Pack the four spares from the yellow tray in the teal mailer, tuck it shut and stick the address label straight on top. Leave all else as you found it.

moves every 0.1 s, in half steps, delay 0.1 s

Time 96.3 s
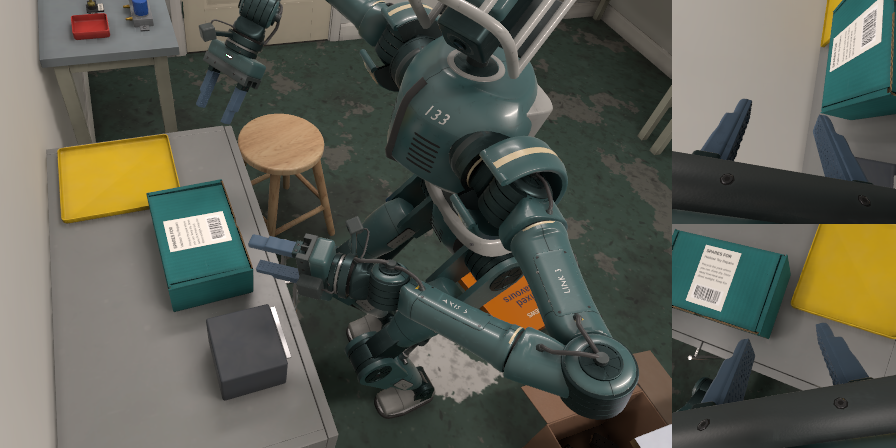C548 R459678467463582455423500564060e497643564 L486678384406514532516598506060e596652325

hold
hold
hold
hold
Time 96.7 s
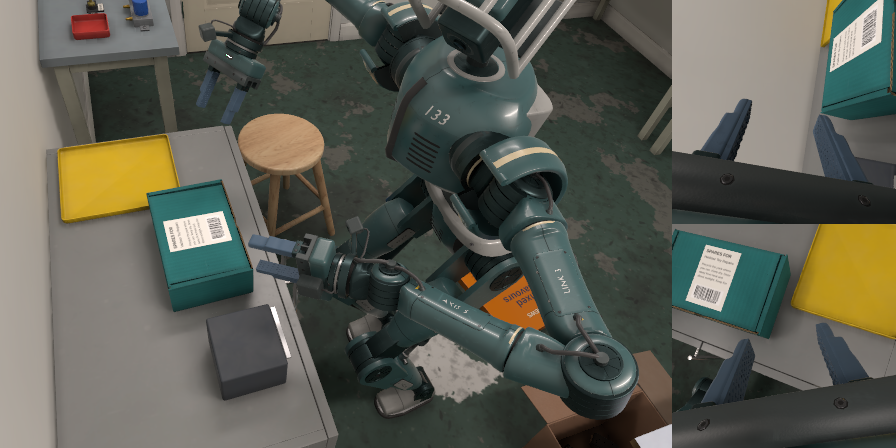C548 R458678467463582456423500564060e497643564 L485678384406514532516598506060e596652325

done
